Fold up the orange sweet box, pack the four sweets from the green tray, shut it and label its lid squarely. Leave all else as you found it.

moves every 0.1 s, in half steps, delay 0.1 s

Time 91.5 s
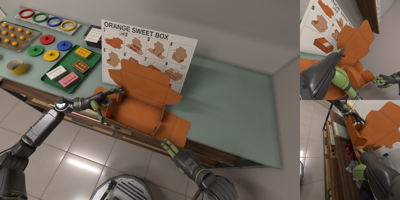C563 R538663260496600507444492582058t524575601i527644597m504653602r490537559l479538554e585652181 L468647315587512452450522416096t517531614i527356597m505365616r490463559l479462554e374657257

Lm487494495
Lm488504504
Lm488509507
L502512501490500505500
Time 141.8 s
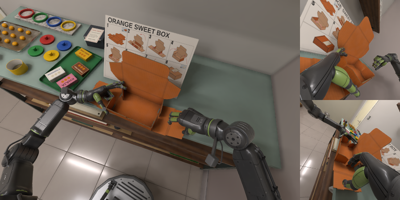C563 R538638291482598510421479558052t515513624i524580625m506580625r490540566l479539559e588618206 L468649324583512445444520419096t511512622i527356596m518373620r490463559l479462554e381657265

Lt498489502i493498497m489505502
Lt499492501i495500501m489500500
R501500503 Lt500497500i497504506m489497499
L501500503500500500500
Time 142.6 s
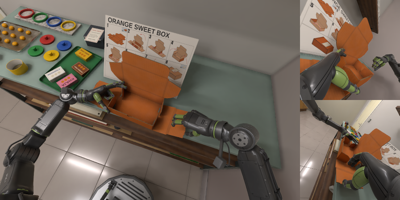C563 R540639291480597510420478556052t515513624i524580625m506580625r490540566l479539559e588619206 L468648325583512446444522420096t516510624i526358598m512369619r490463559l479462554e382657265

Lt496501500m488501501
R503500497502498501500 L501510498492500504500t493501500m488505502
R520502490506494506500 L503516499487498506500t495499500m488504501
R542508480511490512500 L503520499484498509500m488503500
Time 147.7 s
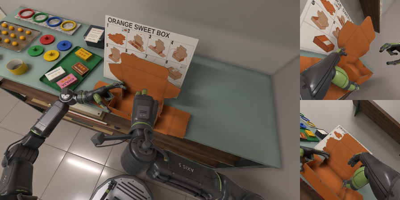C563 R496616305505591542511458590052t515513624i524580625m506580625r490540566l479539559e560601233 L468649324583512446444520419096t515501625i528357596m519371618r490463559l479462554e381657265

hold
hold
hold
hold
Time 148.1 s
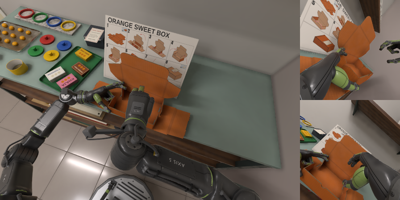C563 R495615306506591542513457590052t515513624i524580625m506580625r490540566l479539559e558600234 L468649324583512446444520419096t515500625i528357596m519371618r490463559l479462554e381657265

R501500503
R503500503
hold
hold
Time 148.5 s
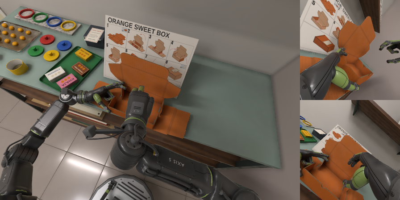C563 R495615307506591542513457590052t515513624i524580625m506580625r490540566l479539559e558600234 L467649324583512446444520419096t515500625i528357596m519371618r490463559l479462554e381657265

Rt500509500i497508500m498508500r500498494l500499495
Rt499520501i497504501m498517501
Rt501530496i499517499m498517501r500498494
Rt505537487i501517498m499517499
Rt507536483i502517497m500517498
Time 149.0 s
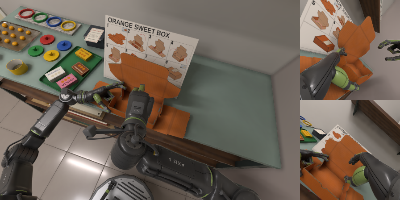C563 R495615307506591542513457590045t514531625i521588626m504595627r491538560l479538555e558600234 L467649324583512446444520419096t515500625i528357596m519371618r490463559l479462554e381657265

Rt507531480i502516495m500517496
Rt505520486i502516494m500517495
Ri502516493m500517494
Ri502515492m500517493
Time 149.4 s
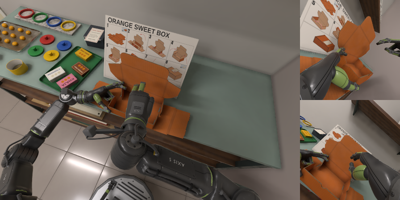C563 R495615307506591542513457590027t523572604i523612620m504616623r491538559l479538554e558600234 L467649324583512446444520419096t515500625i528357596m519371618r490463559l479462554e381657265

Ri501515491m500516492
Ri501513491m500514492
Ri501510492m500510494
Ri501506494m500507496
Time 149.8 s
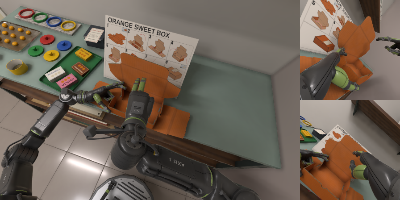C563 R495615307506591542513457590044t524575601i525631610m504637613r491538559l479538554e558600234 L467649324583512446444520419096t515500625i528357596m519371618r490463559l479462554e381657265

Ri501506493m500506496
Ri501507493m500505497
Ri501506493m500505496
Ri500503496m500504497
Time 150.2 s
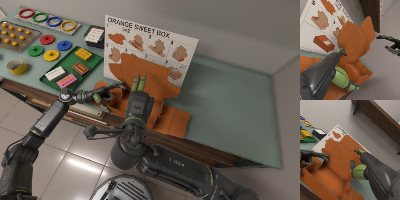C563 R495615307506591542513457590052t524576601i527640601m504646608r491538559l479538554e558600234 L467649324583512446444520419096t515500625i528357596m519371618r490463559l479462554e381657265

Ri500502497m500504497
Ri500505494m500503497
Rm500503497
R508500509i500503496
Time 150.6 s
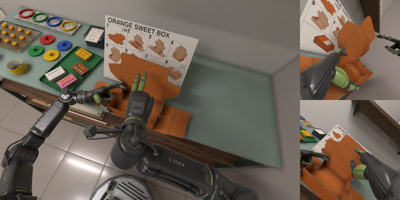C563 R495615307506591542513457590056t524576601i527643598m504651604r491538559l479538554e558600234 L467649324583512446444520419096t515500625i528357596m519371618r490463559l479462554e381657265

R513500523
R518500535i500498502
R518498535497500501500i500498502
R516496533496500501500
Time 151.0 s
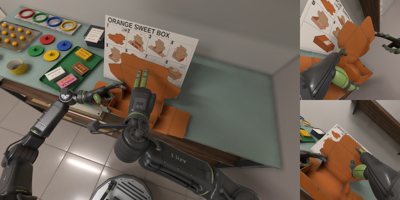C563 R497615311506591542513458590059t524576601i527645595m504653602r491538559l479538554e558601234 L467649324583512446444520419096t515500625i528357596m519371618r490463559l479462554e381657265

R515496532496500501500
R515496530495500503500
R515496530493500502500m501501500
R517498531493500502500m501499502
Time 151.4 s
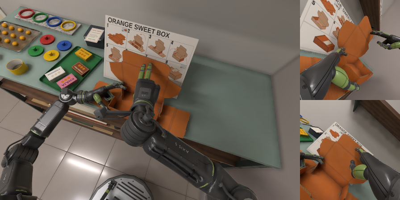C563 R500614318505592538514461591058t524576601i527644596m504653602r491538559l479538554e556600235 L467649324583512446444520419096t515500625i528357596m519371617r490463559l479462554e381657264

R517500531493500502500m501499501
R517502531494500500500m500499501
R515504530494500500500m499500500e486486504
R513504525495500503500m498501499e489482503
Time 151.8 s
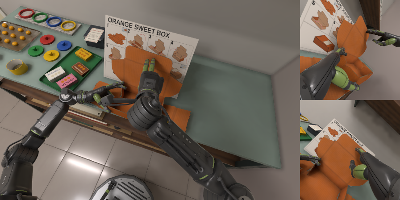C563 R503614324505594533514466593057t524576601i527644596m505653603r491538559l479538554e553600236 L468649324583512446444520419096t515500625i528356596m519370617r490463559l479462554e381657264

Rm497501498e496490501
Rm496502497
Rm496502496
Rm497501498
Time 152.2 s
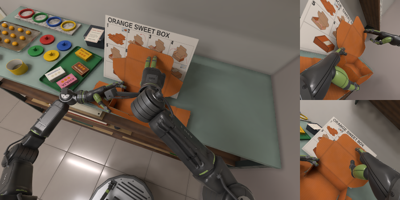C563 R504615327504595531514468594058t524576601i527644596m504654601r491538559l479538554e552597236 L468649324583512446445520419096t515500625i528356596m519369616r490463559l479462554e381657265

R506502508498500499500m499500500
R510506520496498501500m502499502e489482503
R514508528493498502500m504497505e485472501
R515508530493498502500m506495507e482478503
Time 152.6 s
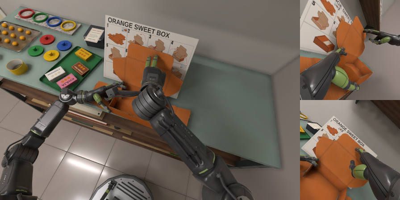C563 R505616329504595530513470594059t524576601i527644596m502655599r491538559l479538554e551596236 L468649324583512446445520419096t515500625i528356596m519369616r490463559l479462554e381657265

R515510530493498502500m505494508e479486506
R513514530493500502500m503494506e475484506 Lt501512498m488503505
R514514528493500502500m499501499e472490509 Lt503511498m488505507
R514514528491500501500m494505493e467504510 Lt503511497m488505506
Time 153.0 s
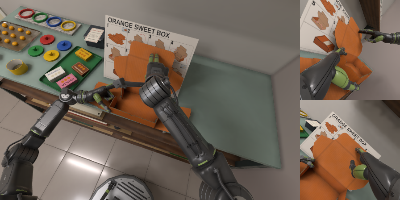C563 R508618335503597525512475596056t524576601i527644596m509650606r491538559l479538554e547592237 L468649324583512446445520419096t515502625i528356596m519368616r490463559l479462554e381657265

R512512521m490505493e473506510 Lt500504499m488512508
R507506511m488505493 Lt498500500m488513508
Rm490505493 Lt498498501m488512507
Rm496505493 Lm488508504
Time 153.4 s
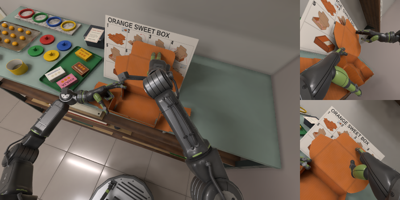C563 R510620340503598521512478597058t524576601i527644596m500653602r491538559l479538554e542592239 L467649325583512446445520419096t516512623i528357596m520371619r490463559l479462554e381657265

Rm505505493 L503498499500500500500m488504502
Rm513504493 Lt500499500m488502500
Rm514504494 Lm489499499
Rm514502496 L501506496m489498499
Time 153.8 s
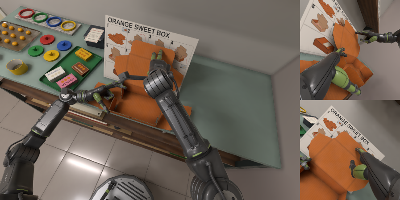C563 R510620340503598522512478597061t524576601i527644596m502660593r491538559l479538554e542592239 L468648325584512447445523419096t515510624i527357597m515373619r490463559l479462554e382658265

Rm509501497 Lm488497500
Rm500498504 Lm488499502
Rm489493511 L501510498m488503504
R501498498m486489516 L501518496489500507500m488506506
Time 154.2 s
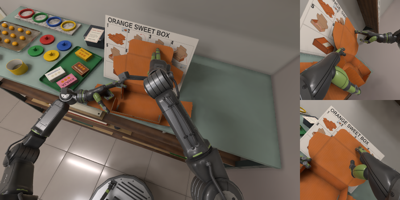C563 R510620340502598522513478597062t524576601i527644596m515661590r491538559l479538554e542592239 L468648325584512446445523420096t516510624i527357597m513367617r490463559l479462554e382658265

R501498496498500499500m487488515 L503526492484502509500m488511507
Rm487487512 L502528494m488514507
Rm491496503 L501524498487500506500m488510505
Rm499504494 Lm488507503
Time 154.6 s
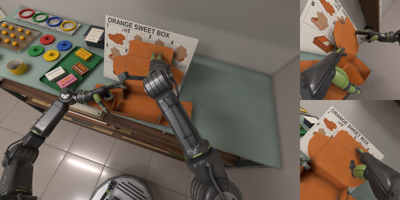C563 R510620339503598521512479597055t524576601i527644596m498649607r491538559l479538554e542592239 L467649324583512446444521419096t516510624i527357597m516371620r490463559l479462554e381657265

R504504501m510506493 L503522497m488504501
R504502501m513507492 Lm488502500
R501498498m514508489 Lm488500500
R489488475504500499500m514506491 Lm489498500
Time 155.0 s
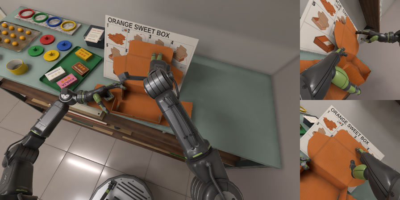C563 R510620339503598521513479597057t524576601i527644596m503652602r491538559l479538554e542592239 L467649324583512446445520419096t516510624i528356596m518373619r490463559l479462554e381657264

R479476449511500497500m509501499 Lm489498501
R477474437515500499500m501496507 Lm488499502
R475478435515500499500m491496507 Lm488501504
R473486434513498498500m490495507e537482477 Lm488504505
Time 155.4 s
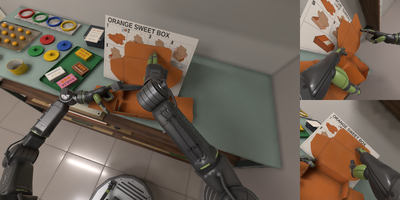C563 R506616331504596529512471595059t524576601i527644596m515657597r491538559l479538554e551590235 L467649324583512446444520419096t516510624i528356596m520369617r490463559l479462554e381657264

R474494432513498498500m493498502e533482477 Lm488507506
R490508429511496499500 Lm488510506
R508522427506492500500m499501499
R525534424504488499500 Lm488507504
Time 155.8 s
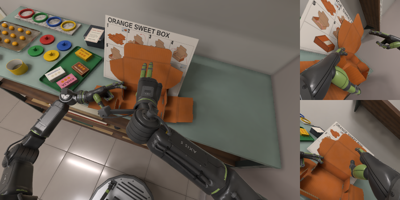C563 R501615316505592539510461592057t524576601i527644596m505653603r491538559l479538554e560587230 L467649324583512446445520419096t516510624i528357596m520370619r490463559l479462554e381657264

R537542422502486501500 Lm488506503
R540546423500484500500e574526442 Lm488504502
R541546421500484500500e570526437 Lm488502501
R541546421500484500500e568530430 Lm489500501
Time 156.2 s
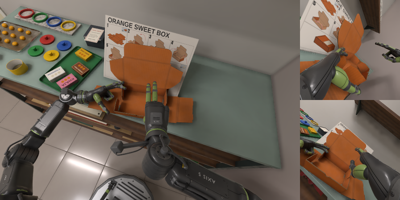C563 R508623299500591542501458591058t524576601i527644596m504654602r491538559l479538554e575593219 L467649324583512446445520419096t516510624i528356596m520373619r490463559l479462554e381657264

R540548425500484500500 Lm489499501
R543554428498482499500 Lm489498501
R547558435496482499500 Lm488498502
R550564445496484499500
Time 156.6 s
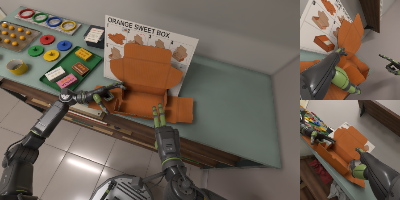C563 R516634282495591542489458590058t524576601i527644596m504654602r491538559l479538554e589601203 L467650324583512446445520419096t516510624i528356596m520371618r490463559l479462554e381657264

R549568453496484499500 Lm488502504
R550572458494484498500e529530413 Lm488506505
R551572460494484498500e522518415 Lm488509505
R551572460494484500500 Lm488507504
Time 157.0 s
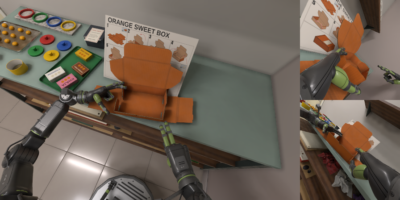C563 R527649270491592539478460589058t524576601i527644596m504654602r491538559l479538554e598609183 L467649324583512446445519419096t516510624i528357596m521368618r490463559l479462554e381657264

R553574461494484500500
R552572463494484498500 Lm488506503
R546566465494484498500
R528540478 Lm488504502
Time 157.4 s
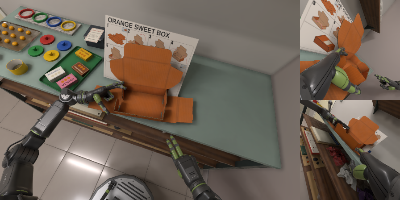C563 R538665261487593534466464587058t524576601i527644596m504654602r491538559l479538554e600612166 L468649324583512446445520419096t516510624i528356596m520372619r490463559l479462554e381657264

R510512495 Lm488502502
Lm489500502
Lm489500503
Lm488501504
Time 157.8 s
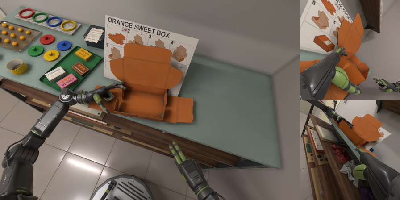C563 R542671258486594532463466586058t524576601i527644596m504654602r491538559l479538554e600612163 L468649324583512446445519419096t516510624i528356596m520372618r490463559l479462554e381657264

hold
Lm488504505
R499500502500498500500 Lm488507505
Lm488508505
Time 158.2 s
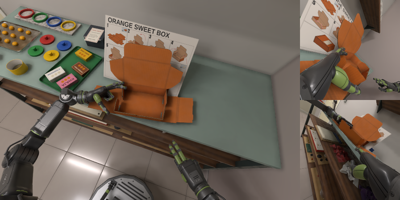C563 R542671258486594532463466586058t524576601i527644596m504654602r491538559l479538554e600612163 L468650324583512446445519419096t516510624i528357596m521369618r490463559l479462554e381657264

Lm488505503
R499498502 Lm488504502
Lm488503501
Lt500503499
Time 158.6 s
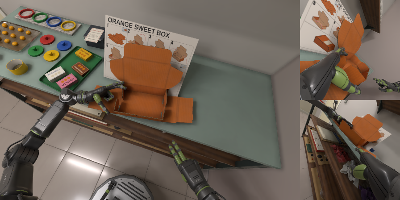C563 R542671258486594532462466586058t524576601i527644596m504654602r491538559l479538554e600612163 L468649324583512446445519419096t516510624i528356596m520371619r490463559l479462554e381657264

R499500502 Lt500512496
Lt501519492m488501502
Lt502517492m489500503
Lt501511494m488502504
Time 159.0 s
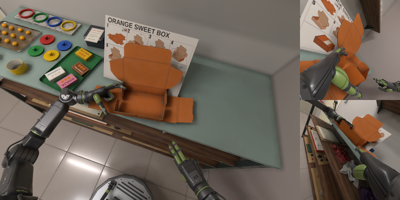C563 R541671258486594532462466586058t524576601i527644596m504654602r491538559l479538554e600612163 L468649324583512446445519419096t516520620i528356596m520372618r490463559l479462554e381657264

Lm488503505
hold
Lm488506505
Lm488509505
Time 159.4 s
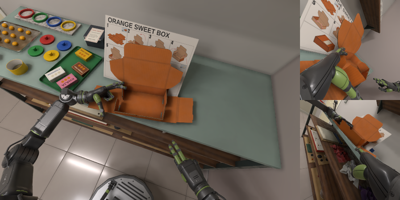C563 R541671258486594532462466586058t524576601i527644596m504654602r491538559l479538554e600612163 L468650324583512446445519419096t517530614i528357596m521369618r490463559l479462554e381657264

Lm488508504
hold
Lm488505503
Lm488504502
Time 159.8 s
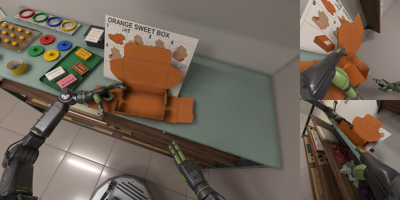C563 R541671258486594532462466586058t524576601i527644596m504654602r491538559l479538554e600612163 L467649324583512446445520419096t517531614i528356596m520373619r490463559l479462554e381657264

R501498503498500499500 Lm488502502
R511490506493494496500 Lm489500502
R522478511489488494500e497440522 Lm489498502
R527470515486486491500e497432522
R528468516486486491500e492444523
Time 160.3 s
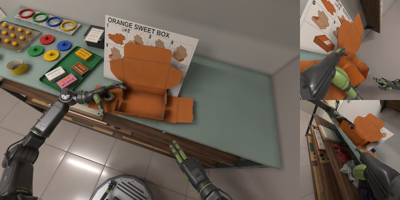C563 R544668259487596527457470585058t524576601i527644596m504654602r491538559l479538554e600605166 L468650324583512446445519419096t517531614i528356596m521370618r490463559l479462554e381658264

R530468516486484491500e494464519 Lm488504504
R529468514484484491500 Lm488506504
R532466517484482492500 Lm488508505
R547476524485478493500 Lm488507504
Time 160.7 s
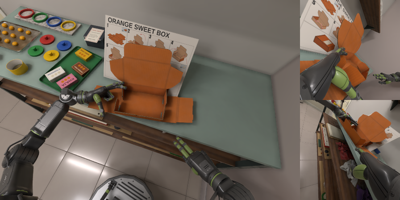C563 R551662262492599515446483582058t524576601i527644596m504654602r491538559l479538554e599597170 L468650324583512446445519419096t517531614i528356596m521369618r490463559l479462554e381658264

R560488528491478497500 Lm488507504
R567496533494476498500 Lm488506503
R572502537496476499500 Lm488504503
R575504540496476501500e491518558 Lm489502503
